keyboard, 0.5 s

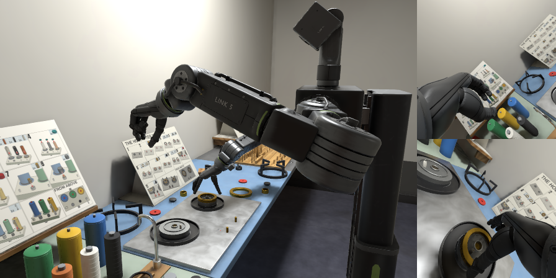R -6 486 1210, -4 100 -1, -100 -4 1, 81, tips 13 -12 102, 18 91 104, 3 92 104, -11 92 101, -23 89 85. L -146 155 716, -29 94 20, 76 35 -55, 22, tips 13 -22 104, 20 -56 105, 5 -56 105, -8 -34 55, -18 -33 50. Base. Camera 555, 0 21 98, 100 0 0

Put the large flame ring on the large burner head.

R> d74 r21 w71 x1 thumb -1 -12 -8 index 0 11 -8 middle 0 12 -8 ring 1 12 -9 little -1 9 -9 L> x1
